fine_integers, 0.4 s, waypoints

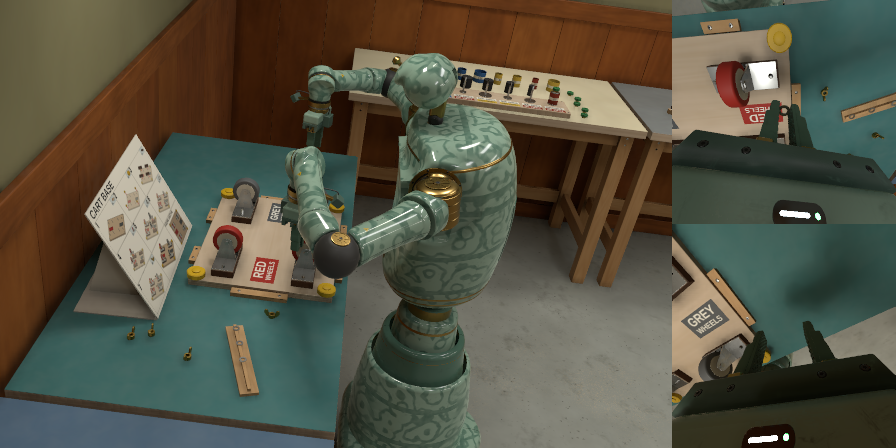R 392 -347 157, 1 0 -100, -30 -96 0, 52. L 382 207 151, 0 1 -100, 30 95 1, 14. Base. Camera 306 1670 1073, -1 -86 -50, -99 -6 12
39166,-34689,15728,-31042,4703,-134,5176,38233,20712,15106,-4800,-31015,-115,1401,0,0,0

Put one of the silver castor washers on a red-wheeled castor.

39133,-34669,15736,-31031,4700,-133,5176,36161,10225,16014,-254,-31369,44,0,3,-2,-3
